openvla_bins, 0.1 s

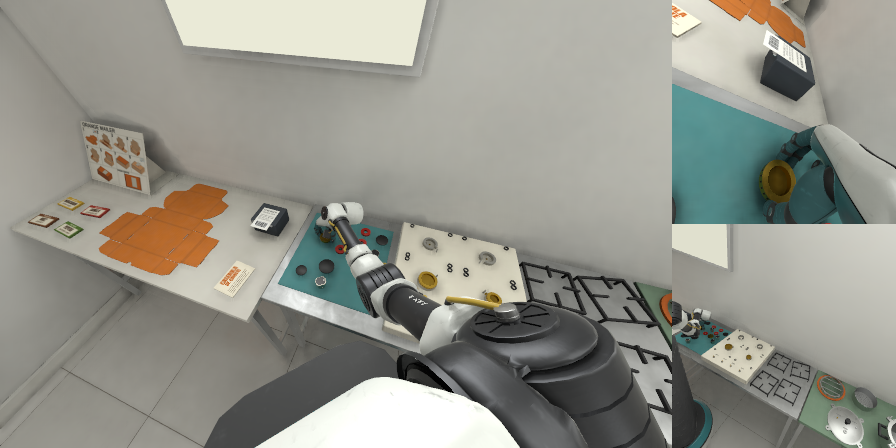R -42 51 930, 1 65 76, -78 -47 41, 46, tips 15 15 125, 24 77 126, 6 77 126, -10 40 66, -22 39 59. Base. Head -26 49. Camera 760, 0 -66 -75

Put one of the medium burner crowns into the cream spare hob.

129 126 126 128 128 128 79 129 136 127 127 125 128 128 125 127 128 128 126 129 129 126 128 128 128 128 128
